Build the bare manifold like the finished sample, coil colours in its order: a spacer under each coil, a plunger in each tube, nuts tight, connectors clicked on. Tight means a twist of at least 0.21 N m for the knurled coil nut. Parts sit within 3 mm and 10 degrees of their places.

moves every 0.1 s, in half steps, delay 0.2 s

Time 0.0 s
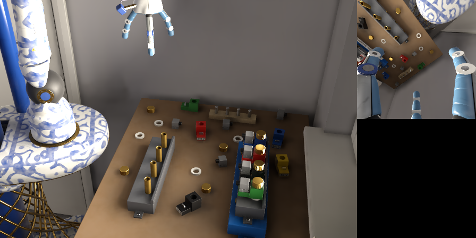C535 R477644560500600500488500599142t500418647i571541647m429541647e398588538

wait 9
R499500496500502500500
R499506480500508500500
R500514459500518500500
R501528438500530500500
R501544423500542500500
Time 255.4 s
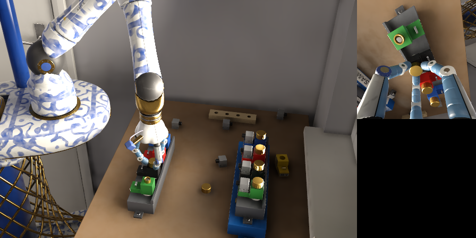C535 R480709494500600500460500591026t500478647i518509646m482509647e460592552

R500500500500402498500t500496500i503502500m497502500
R500500500500390500500t500496499
R500500500500388498500t500498500m498502500
R500498498500390498500i501501500
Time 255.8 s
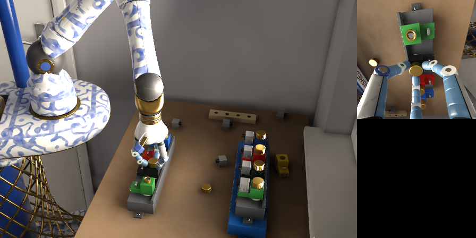C535 R480709495501600500426500568031t500476647i520511646m480511647e458590549

R500498498500390498500t500501500
R500500500500388498500i501501500
R500500500500388498500
R500498500500390498500
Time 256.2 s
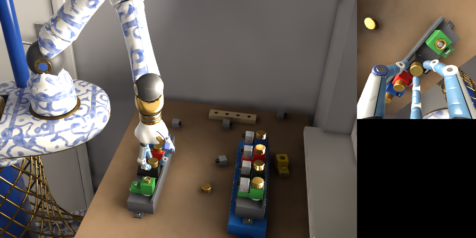C535 R480709494501600501400501492035t500474647i521512646m478512647e453586542

R500498500500390498500
R500500500498392499500
R500498500500390498500
R500498500500390498500
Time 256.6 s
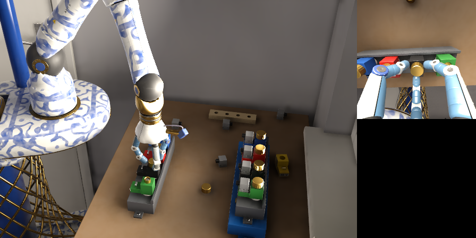C535 R480709495501600501438501422035t500474647i522513646m478513647e449583536

R500498498500390498500
R500500498498390500500
R500500500498388500500
R500500500500390500500
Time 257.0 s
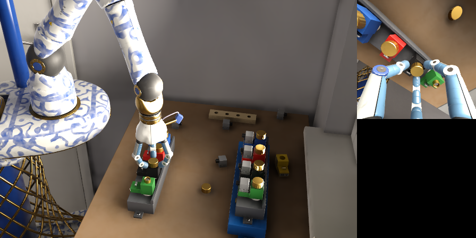C535 R480709495501600501513500401036t500474647i522513646m478513647e445582530

R500500500500390498500
R500498500500390498500
R500498500500390500500
R500500500500390500500
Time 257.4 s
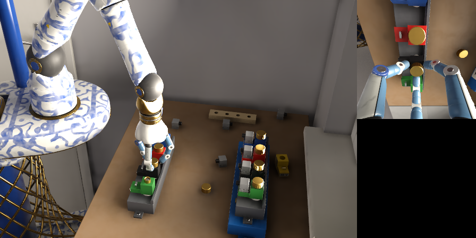C535 R480710494501600500582500442036t500474647i522513646m478513647e442581525

R500500500500390500500
R500500500500392498500
R500500500498392499500e480502470
R500500500498388499500
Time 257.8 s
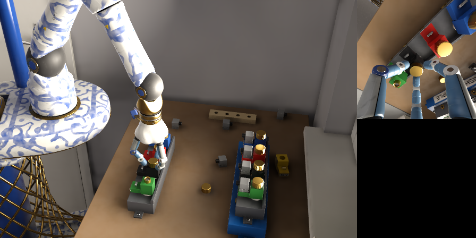C535 R480709495500600501598499520036t500474647i522513646m478513647e438581519

R500498498500390500500
R500500500500390500500
R500500500500390500500
R500500500500390498500
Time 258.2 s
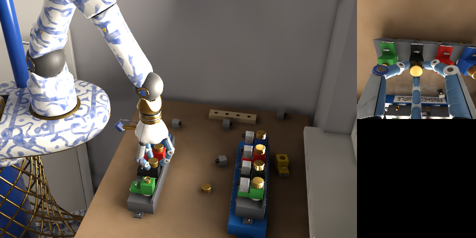C535 R480709495501600501553499585036t500474647i522513646m478513647e434581513

R500500500498392499500
R498500500498390499500
R500500500500388500500
R500500498500388500500
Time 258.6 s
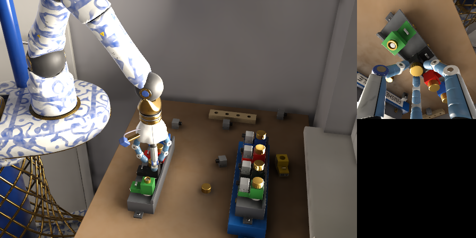C535 R480709495501600501475500597036t500474647i522513646m478513647e431583507

R500500498500390500500
R499500502500392500500e474518457
R500500500500416498500e472522454
R500500498500458498500
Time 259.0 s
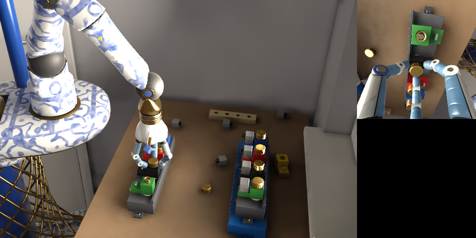C535 R480709494500600501412500548036t500474647i522513646m478513647e427585501

hold
hold
R500500500500500500500
hold
